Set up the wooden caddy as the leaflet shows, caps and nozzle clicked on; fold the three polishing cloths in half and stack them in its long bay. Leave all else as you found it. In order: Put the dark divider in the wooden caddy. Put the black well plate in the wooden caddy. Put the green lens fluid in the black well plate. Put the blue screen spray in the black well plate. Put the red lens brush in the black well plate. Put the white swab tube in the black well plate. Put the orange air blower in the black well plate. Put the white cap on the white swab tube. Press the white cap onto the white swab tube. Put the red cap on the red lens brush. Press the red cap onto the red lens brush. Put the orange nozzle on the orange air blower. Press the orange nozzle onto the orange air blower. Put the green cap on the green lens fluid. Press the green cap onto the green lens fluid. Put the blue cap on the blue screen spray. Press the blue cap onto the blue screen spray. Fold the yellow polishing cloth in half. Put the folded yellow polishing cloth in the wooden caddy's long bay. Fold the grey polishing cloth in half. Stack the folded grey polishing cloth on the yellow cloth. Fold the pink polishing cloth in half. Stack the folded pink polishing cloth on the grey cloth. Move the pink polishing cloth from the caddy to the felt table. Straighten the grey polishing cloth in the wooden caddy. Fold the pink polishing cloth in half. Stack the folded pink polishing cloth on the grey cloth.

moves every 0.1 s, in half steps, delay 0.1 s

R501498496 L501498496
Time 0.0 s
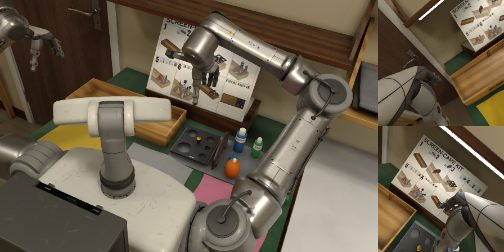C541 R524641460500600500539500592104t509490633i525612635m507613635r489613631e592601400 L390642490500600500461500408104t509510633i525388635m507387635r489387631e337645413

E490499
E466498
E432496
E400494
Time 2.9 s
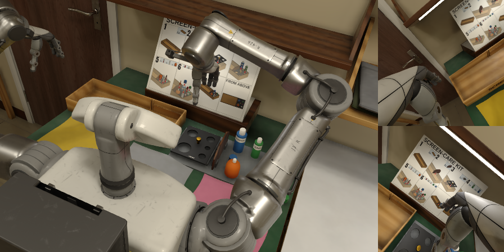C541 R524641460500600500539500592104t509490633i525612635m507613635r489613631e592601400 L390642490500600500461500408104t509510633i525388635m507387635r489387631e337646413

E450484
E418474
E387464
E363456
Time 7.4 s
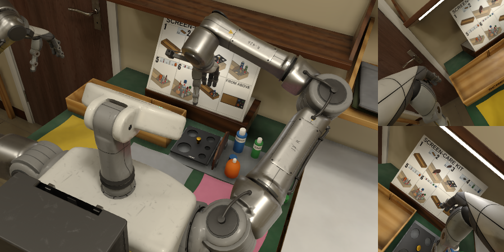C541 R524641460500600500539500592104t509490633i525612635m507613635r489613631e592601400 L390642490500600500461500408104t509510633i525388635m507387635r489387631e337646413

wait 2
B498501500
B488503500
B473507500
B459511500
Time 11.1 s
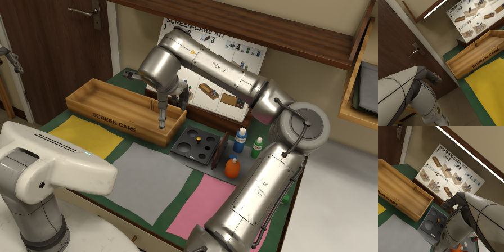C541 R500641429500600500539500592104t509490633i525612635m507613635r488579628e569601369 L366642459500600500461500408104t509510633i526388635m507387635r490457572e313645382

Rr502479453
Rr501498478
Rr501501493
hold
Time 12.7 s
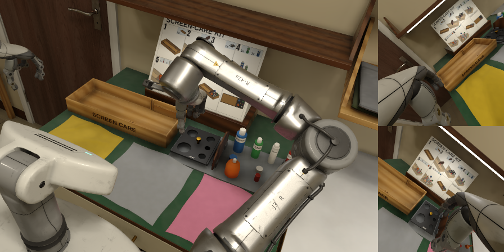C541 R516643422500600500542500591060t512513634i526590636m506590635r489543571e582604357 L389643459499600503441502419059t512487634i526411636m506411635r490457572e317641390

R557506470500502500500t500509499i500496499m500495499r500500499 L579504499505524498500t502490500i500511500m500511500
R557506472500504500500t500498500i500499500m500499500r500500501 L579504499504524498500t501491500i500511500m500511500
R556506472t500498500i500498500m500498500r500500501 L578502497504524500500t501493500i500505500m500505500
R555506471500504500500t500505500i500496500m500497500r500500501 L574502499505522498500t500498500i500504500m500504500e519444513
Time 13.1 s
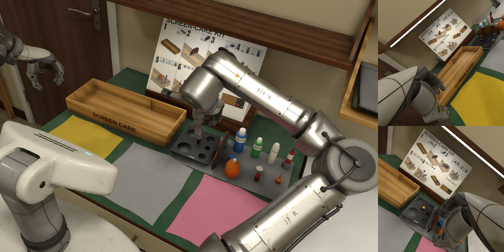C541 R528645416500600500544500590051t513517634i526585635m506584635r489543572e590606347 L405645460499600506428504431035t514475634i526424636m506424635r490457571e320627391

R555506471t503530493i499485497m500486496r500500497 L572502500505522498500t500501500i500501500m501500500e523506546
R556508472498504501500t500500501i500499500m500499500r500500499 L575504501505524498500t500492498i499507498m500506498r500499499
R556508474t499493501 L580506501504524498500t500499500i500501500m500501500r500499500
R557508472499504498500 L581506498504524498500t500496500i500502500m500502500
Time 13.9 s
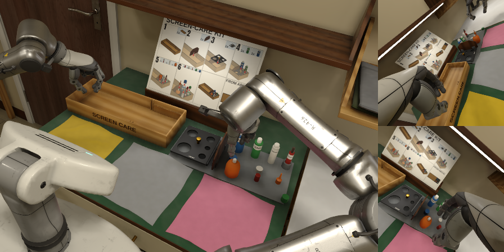C541 R551649405500600500548500588045t514520634i526581635m506581635r489543571e601611322 L437647460503599512409508458026t515470633i525427635m507427635r490457571e339640418

R556506472 L577506496504524500500
R556506472500504500500 L574506495504522498500t500501501
R555506471 L573506491504522498500
R555508471500504500500 L575508490504522500500
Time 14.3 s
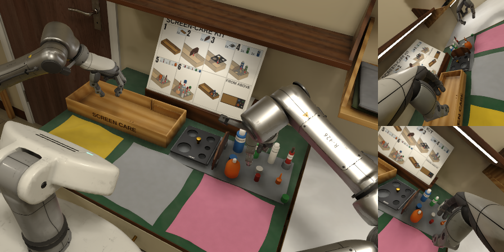C541 R562650400500600500550500587045t514520634i526581635m506581635r489543571e603613312 L451649459505599513404508472031t515473634i525426635m507425635r490456571e349643427

R555506471 L575508490504520500500
R556506472500504500500 L575508490504516500500
R556506472 L574506488506514499500
R553506471500504500500 L573508486506514499500
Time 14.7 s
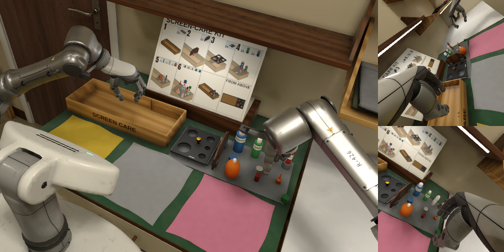C541 R575652393500600500552500585045t514520634i526581635m506581635r489543571e604614296 L469651457506598516401508487031t515473634i525425635m507425635r490456571e366647436

R549506473 L572510485505516502500
R541504479502502499500 L572508485505516502500
R530504484502502499500 L572508485506514499500
R519502489 L572510485506514499500
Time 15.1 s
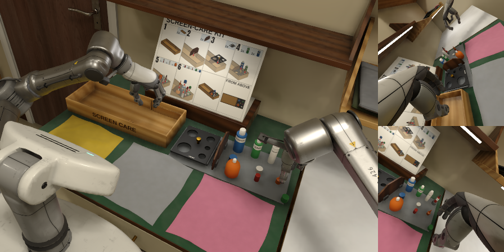C541 R584654389500600500554500584045t514520634i526581635m506581635r489543571e602614286 L485653454507598519400507499031t515473634i525425635m507425635r490456571e381648441

R508500494 L571510483504516500500
L571510483504516500500
L572510480504514500500
R497496497 L572510480507514501500
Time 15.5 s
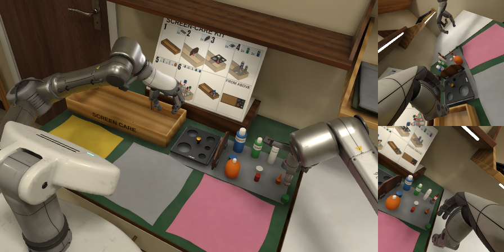C541 R586654388500600500554500584045t514520634i526581635m506581635r489543571e602614285 L501655451508597521401506510031t515473634i525425635m507425635r490456571e395648444

L570510481507514501500
L570510481504516500500
L571510483504516500500
L571510483504514500500
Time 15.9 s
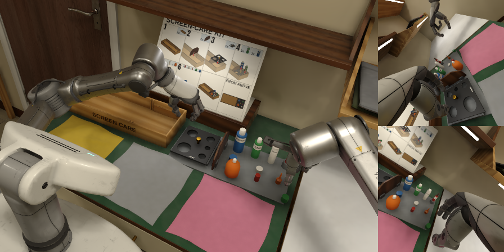C541 R586654388500600500554500584045t514520634i526581635m506581635r489543571e602614285 L517658447509597524402504521031t515473634i525425635m507425635r490456571e410648444

L570510481506514499500
R497498499 L570510481506514499500
L570508481506516499500
L569510482504516500500
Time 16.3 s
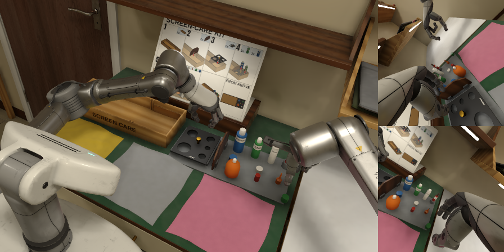C541 R586654388500600500554500584045t514520634i526581635m506581635r489543571e602614285 L531660444510596526405502530031t515473634i525425635m507425635r490456571e421648443

L563508484504514500500
L553506487504510500500
L539504489504508500500
L526502490
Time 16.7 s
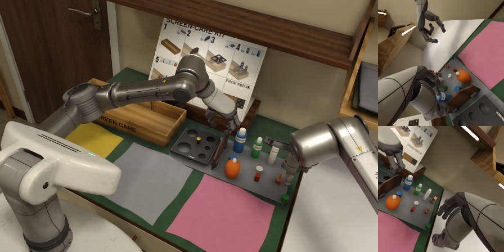C541 R586654388500600500554500584045t514520634i526581635m506581635r489543571e602614285 L545662441512595528408499539031t515473634i525425635m507425635r490456571e435646439

L511500495502502499500
L501498497
hold
hold
hold
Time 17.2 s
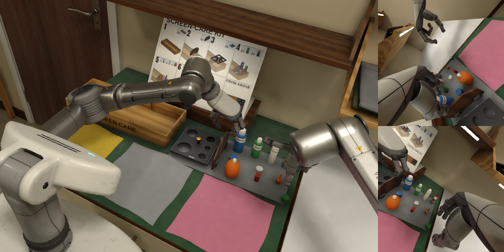C541 R586654388500600500554500584045t514520634i526581635m506581635r489543571e602614285 L546663440512595529408499540031t515473634i525425635m507425635r490456571e437646438

hold
R497496497
R495496498 L495496498
hold
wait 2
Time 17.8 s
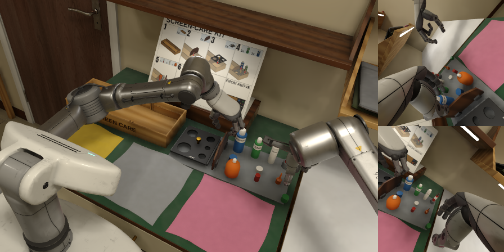C541 R585654388500600500554500584045t514520634i526581635m506581635r489543571e602614285 L546662440512595529408499540031t515473634i525425635m507425635r490456571e437646439

L498506501
L499514503
L501526506499502498500
L502534508
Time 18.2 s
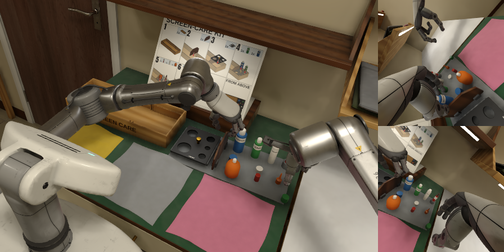C541 R585654388500600500554500584045t514520634i526581635m506581635r489543571e602614285 L546665441513595529409500541031t515473634i525425635m507425635r490456571e437648438

L501538506
L500538504
L499538503
L497536499
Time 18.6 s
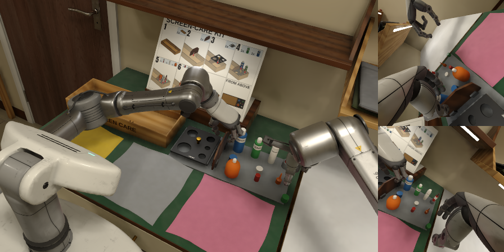C541 R585654388500600500554500584045t514520634i526581635m506581635r489543571e602614285 L547673442513595528409500541031t515473634i525425635m507425635r490456571e436652438

L497526499
L497518499
L497508499
hold
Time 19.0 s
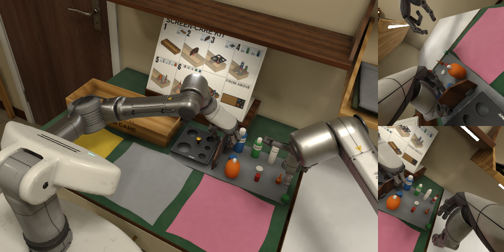C541 R585654388500600500554500584045t514520634i526581635m506581635r489543571e602614285 L547679442513595528409500541031t515473634i525425635m507425635r490456571e435656438

hold
Lt500497500i500501500m500502500
Lt501494500i500505500m500505500
Lm500505500
Lt501495500i500505500m500505500
Lt501496500i500505500m500505500
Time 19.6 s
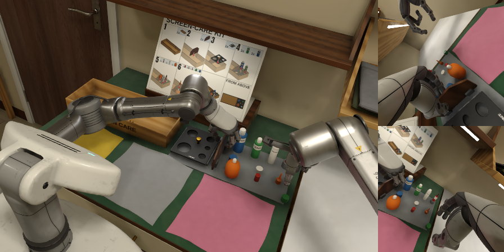C541 R585654388500600500554500584045t514520634i526581635m506581635r489543571e602614285 L547679442513595528409500541021t516468634i525430635m507430635r490456571e435656438

Lt501496500i500505500m500505500
Lt501496500i500505500m500505500
Lt501496500i500505500m500505500
Lt501496500i500505500m500505500
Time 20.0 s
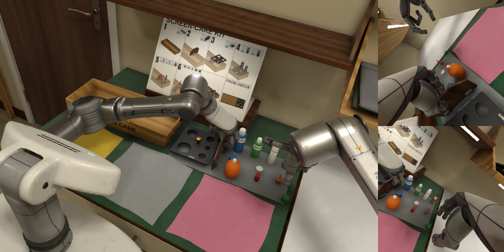C541 R585654388500600500554500584045t514520634i526581635m506581635r489543571e602614285 L547678442513595528409500541010t516463634i525436635m507436636r490456571e435656438

Lt501496500i500505500m500505500
Lt501496500i500505500m500506500
Lt500501500i500506500m500501500
Lt501487496i499506498m499506497r500500499
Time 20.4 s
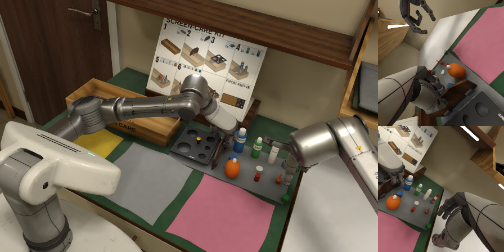C541 R585654388500600500554500584045t514520634i526581635m506581635r489543571e602614285 L547678442513595528409500541003t517460635i526441636m507441636r490456571e435656438

Lt503473489i497511495m499511493r500500497
Lt505463482i496515492m499515491
Lt504466483r500500497
Lt504466483i496517492m498517491r500500497
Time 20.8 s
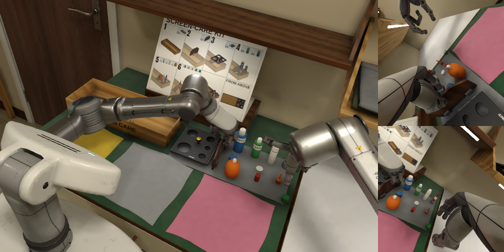C541 R585654388500600500554500584045t514520634i526581635m506581635r489543571e602614285 L547679443513595528409500541000t517458634i526442636m509442635r490456568e435656438

Lt504466483r500500497
Lt504466483m497517491r500500497
L497496499t504466483r500499497
L497488499t504466483r500499497
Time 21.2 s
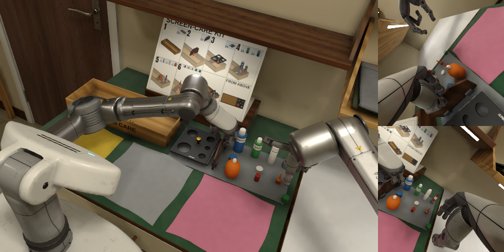C541 R585654388500600500554500584045t514520634i526581635m506581635r489543571e602614285 L547679442513595528409500541000t517458634i524442635m505442635r490456565e435656438

L497480499t504466483r500499497
L497468499t503466483
L497458499t503466483r499499498
L497454499500498500500t503466483r499498499
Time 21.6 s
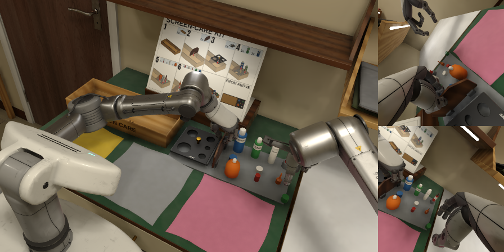C541 R585654388500600500554500584045t514520634i526581635m506581635r489543571e602614285 L547674443513595528409500541000t517458634i524442635m507442635r490455561e436653438

L497452499t503467483i498518492
L497454499t503467483
L497456499t503467484
L497466499t503467483i495516492
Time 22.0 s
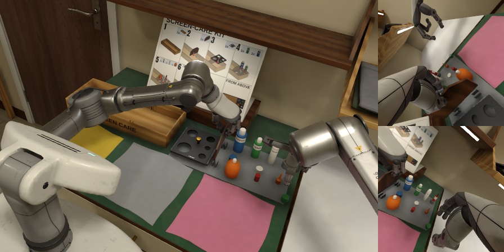C541 R585654388500600500554500584045t514520634i526581635m506581635r489543571e602614285 L547665442513595528409500541000t517458634i527442635m507442636r489453560e437647438

L497478499t503466483
L497488499t503467483i496517492
Lt503467484i499519492
Lt502468484
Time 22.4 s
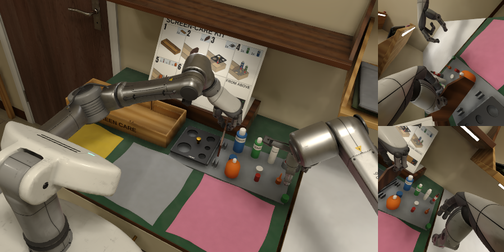C541 R585654388500600500554500584045t514520634i526581635m506581635r489543571e602614285 L547661443513595528409500540000t517457634i524441635m507442636r489453560e438645438

Lt502467484i495517492
L495498498t503466483i493515493m498518489
L485498505t503466484
L471498513499502498500t503467484i496518492m498517490
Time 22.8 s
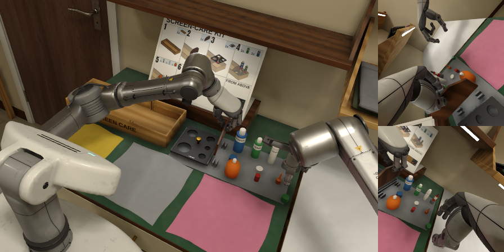C541 R585654388500600500554500584045t514520634i526581635m506581635r489543571e602614285 L547661443513595528409500541000t517458634i526441636m507442636r489453560e437645439

L457498522t503467483i495517492
L449498528499500498500t503467483
L442498531498500496500t503467484i497518492
L438498533t503467484i495516493
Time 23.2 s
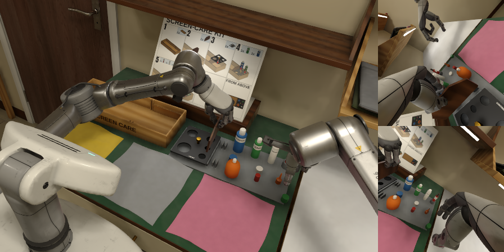C541 R585654388500600501554500584045t514520634i526581635m506581635r489543571e602614285 L538661448514595528409502541000t517458634i527442635m509442636r489453560e427648441

L436498534499502498500t503467484
L437496535501502497500t503467484e442506509
L436498534t503467484e442504507
L436496534499500498500t503467484
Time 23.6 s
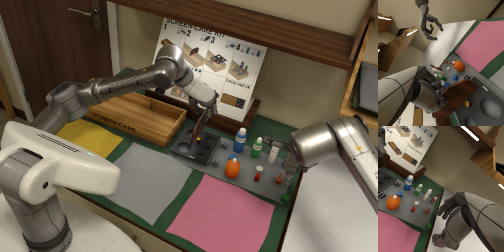C541 R585654388500600501554500584045t514520634i526581635m506581635r489543571e602614285 L525661455517595528409504542000t517458634i526442635m509442636r489453560e415650443

L436498534498500496500t503467484
L437500535t503467484
L434498534499502498500t503467484
L434498534499502498500t503467484
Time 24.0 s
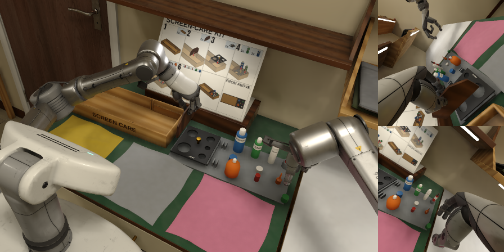C541 R585654388500600501554500584045t514520634i526581635m506581635r489543571e602614285 L512661463519594527410506542000t517458634i526442635m509442636r489453560e403651444

L436498534t504467484
L437498535499500498500t504467484
L437498535498500496500t504467484
L434498534t504467484
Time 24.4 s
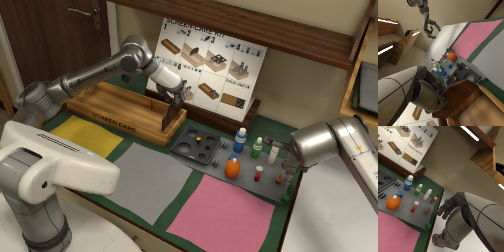C541 R585654388500600501554500584045t514520634i526581635m506581635r489543571e602614285 L499661470521594526410508543000t517458634i526442635m509442636r489453560e393653443

L434500534499502498500t504467484
L436498534t504467484
L435502532499500498500t504467484
L436502529499500498500t504467484
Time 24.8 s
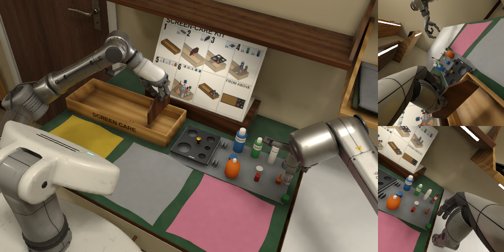C541 R585654388500600501554500584045t514520634i526581635m506581635r489543571e602614285 L486661478523594526411510544000t517458634i526442635m509442636r489453560e383654441

L443506524t504467483m496518489
L450506521t504467483
L463504515t504467483
L472502511t504467484
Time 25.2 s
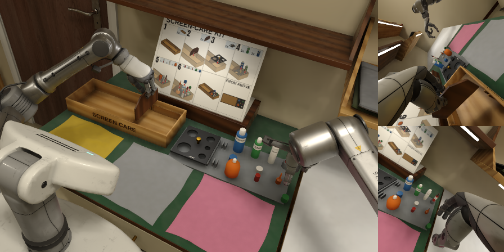C541 R585654388500600500554500584045t514520634i526581635m506581635r489543571e602614285 L475663483524594525411511544000t517458634i526442635m509442636r489453560e377655439

L484500503t505467484
Lt505467483
Lt505467483
Lt505467483
